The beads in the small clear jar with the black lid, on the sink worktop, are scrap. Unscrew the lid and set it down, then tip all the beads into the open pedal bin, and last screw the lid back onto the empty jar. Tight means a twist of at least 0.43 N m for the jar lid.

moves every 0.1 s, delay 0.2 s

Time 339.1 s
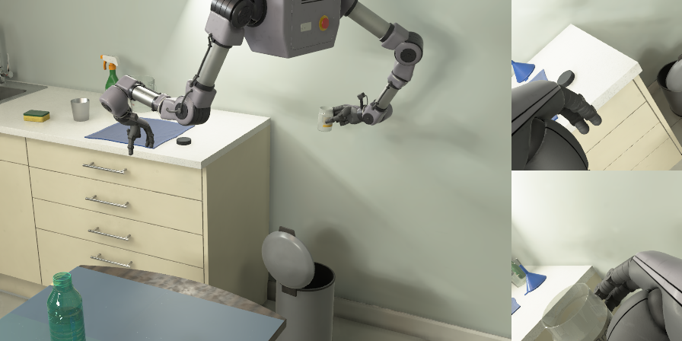C521 R573708941407537500501501600049t514513624i523578626m505577626r488543556l472540551e633626874 L401712865500600500446500416082t515502624i525405625m505405625r489460566l473462560e452659804

B501537434
B502539429
B502542424
B502543422
B502544421
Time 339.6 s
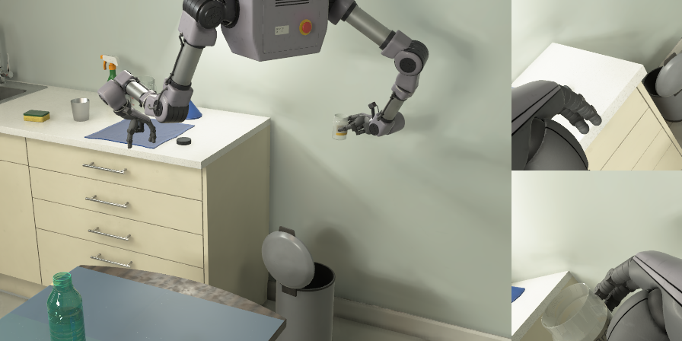C521 R585708914410538522524501597049t514513624i523578626m505577626r488543556l472540551e626625835 L400712882500600500427500431082t515502624i525405625m505405625r489460566l473462560e434659810

B502545419
B502547416
B502547416
B502547416
B502546417
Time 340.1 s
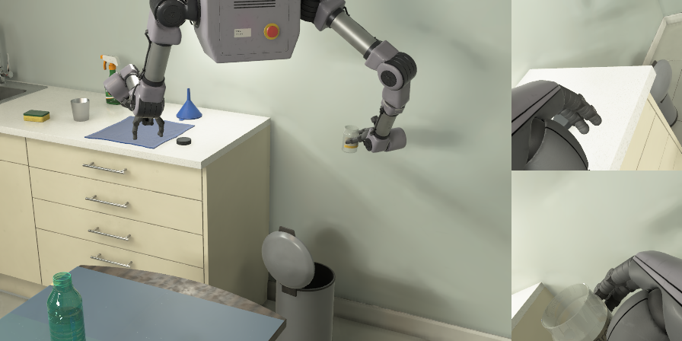C521 R590708877421537548552501585049t514513624i523578626m505577626r488543556l472540551e605625789 L403712903500600499410500456082t515502624i525405625m505405625r489460566l473462560e414659823

B502545419
B502543422
B502542424
B502541427
B501538433
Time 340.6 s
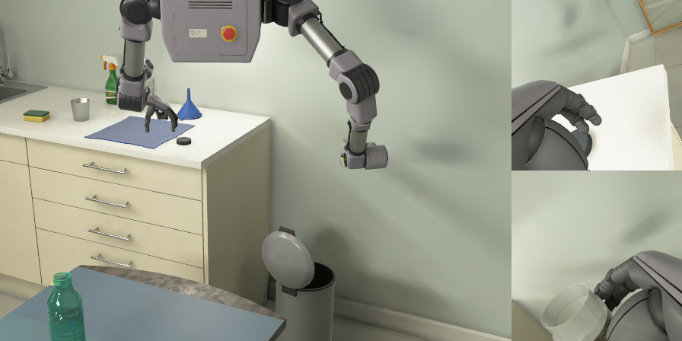C521 R583708840439537570576500565049t514513624i523578626m505577626r488543556l472540551e571625752 L413712921500600500401500486082t515502624i525405625m505405625r489460566l473462560e400659843

B501535439
B501531444
B501528449
B500526453
B500522461
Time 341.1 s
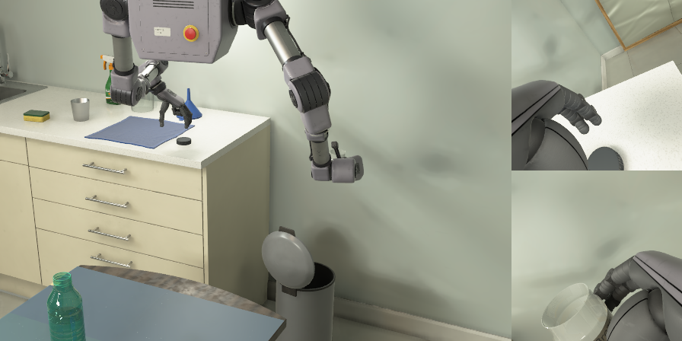C521 R569708813459537583590501544049t514513624i523578626m505577626r488543556l472540551e536625731 L425712934500600500401500511082t515502624i525405625m505405625r489460566l473462560e392659861

B500517469
B500514475
B500510483
B500505490
hold
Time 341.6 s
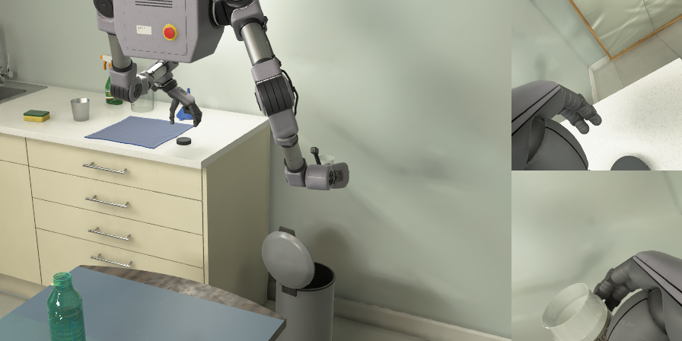C521 R559708800471537588595500531049t514513624i523578626m505577626r488543556l472540551e514626722 L433712940500600500403500525082t515502624i525405625m505405625r489460566l473462560e391659872

hold
hold
hold
hold
R503507510499503497500
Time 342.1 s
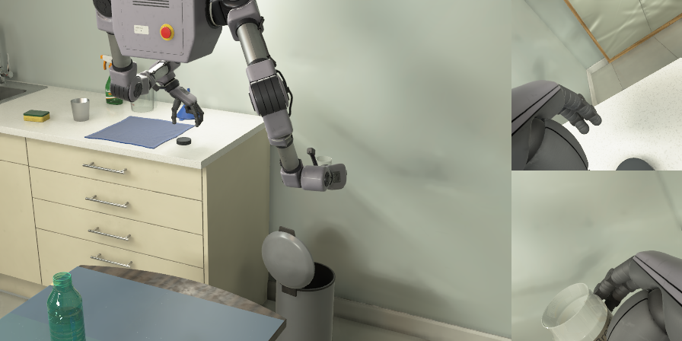C521 R558708798473537589596500529049t514513624i523578626m505577626r488543556l472540551e512626722 L434712940500600500404500526082t515502624i525405625m505405625r489460566l473462560e391659873

R507515521499506494500
R509522536499509491500
R510526546497511490500
R506526554497510491500
R502524558497507494500
